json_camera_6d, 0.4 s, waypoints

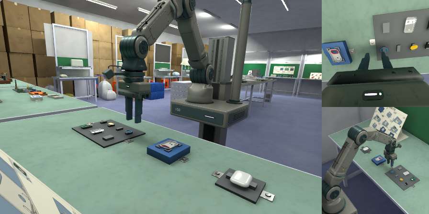R -91 36 589, -4 98 22, -73 -18 66, 35. Camera 240, 3 -98 -22
{"arm": {"position": [-0.091, 0.036, 0.589], "rotation": [-0.680, 0.131, -0.721, -0.732, -0.178, 0.658], "gripper": 0.035}}

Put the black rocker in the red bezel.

{"arm": {"position": [-0.211, 0.012, 0.705], "rotation": [-0.738, 0.120, -0.664, -0.673, -0.194, 0.714], "gripper": 0.035}}
